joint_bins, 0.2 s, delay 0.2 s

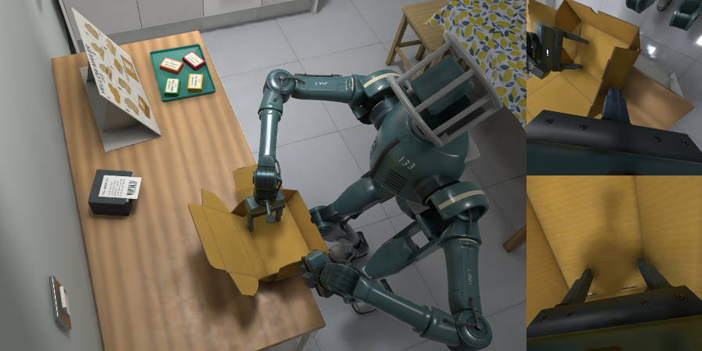R joints 97 19 -104 88 -79 72 -26, 479 -22 816, 0 14 -99, 100 4 0, 80. L joints 94 64 -86 108 -66 70 -125, 450 195 923, 10 -54 -84, -20 81 -55, 0. Torso joints 271. Base. Camera 795 597 2120, -24 -50 -83, -94 34 6

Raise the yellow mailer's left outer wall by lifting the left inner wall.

128 128 128 128 128 128 128 186 129 125 128 129 125 128 130 1 128 128 128 128
